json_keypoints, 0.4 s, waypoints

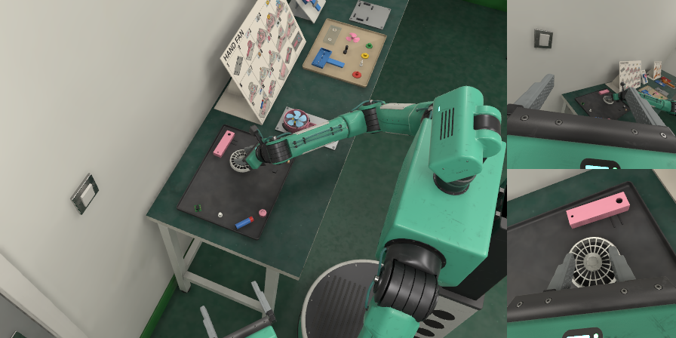R 659 -206 46, 68 -15 -72, -21 -98 1, 52. L 417 418 475, 73 -68 -7, -67 -73 13, 110. Base. Camera 251 718 1526, 20 -50 -84, -92 -38 1
{"right": {"points": [577.5, -187.9, 132.2, 666.4, -170.4, 45.7, 651.6, -240.8, 46.2]}, "left": {"points": [330.3, 500.3, 483.6, 373.5, 370.8, 483.3, 461.1, 465.4, 466.9]}, "base": [0.0, 0.0, 0.000]}

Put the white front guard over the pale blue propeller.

{"right": {"points": [577.4, -187.2, 123.3, 666.4, -169.6, 36.9, 651.6, -240.0, 37.3]}, "left": {"points": [330.1, 500.1, 483.7, 373.3, 370.7, 483.4, 461.0, 465.2, 467.1]}, "base": [-0.1, 0.0, 0.000]}
